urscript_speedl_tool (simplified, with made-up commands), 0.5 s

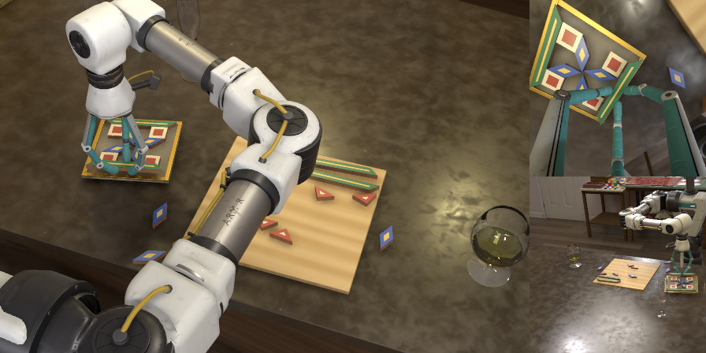R -258 959 959, 1 100 0, -7 0 -100, 21, tips 0 -17 199, 14 9 199, -15 8 199. Base. Camera 1820, 0 72 70, 100 0 0

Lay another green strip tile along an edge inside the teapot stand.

speedl(in_tool([0.001, -0.001, 0.011, 0.00, 0.00, 0.00]), a=5)
rq_move(245)
set_thumb([0.000, 0.000, 0.000])
set_index([0.000, -0.002, 0.000])
set_middle([-0.001, 0.001, 0.002])
set_base([0.000, 0.000, 0.000])
